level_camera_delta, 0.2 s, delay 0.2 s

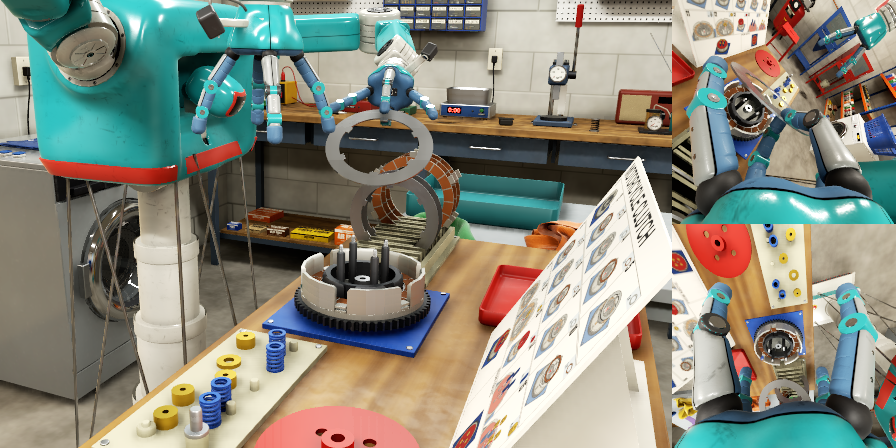R -78 92 719, -1 100 0, -24 -1 97, 126, tips 0 -73 123, 72 0 123, 0 72 123, -72 0 123. L 79 108 1025, -17 34 -92, -5 -94 -34, 0, tips 0 4 122, 76 0 122, 0 -5 122, -85 0 118. Base. Camera 1242, 0 28 96, 100 -2 0

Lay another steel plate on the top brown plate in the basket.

R500500499 L464548470477461498500t500474477i500500501m500534467r499500500 B500500500
